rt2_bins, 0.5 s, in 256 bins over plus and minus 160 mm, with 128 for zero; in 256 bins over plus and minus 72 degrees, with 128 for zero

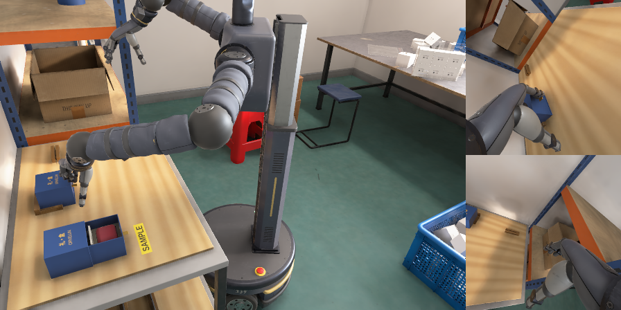R 440 40 313, 0 0 -100, 100 0 0, 96, tips 15 -12 123, 21 106 124, 4 106 125, -13 107 122, -28 104 102. L 493 432 63, 23 11 -97, -43 90 0, 96, tips 15 10 124, 24 -102 126, 6 -104 125, -10 -40 66, -22 -39 60. Base. Camera 82 1177 676, -1 -84 -54, -100 -1 4

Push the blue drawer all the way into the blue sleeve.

0 128 128 128 128 128 128 0 128 128 128 128 128 128 128 128 128 128 128 128 128 128 128 75 103 178 128 128 128 0 128 128 128 128 128 128 128 128 128 128 128 128 128 128 128 128 128 128
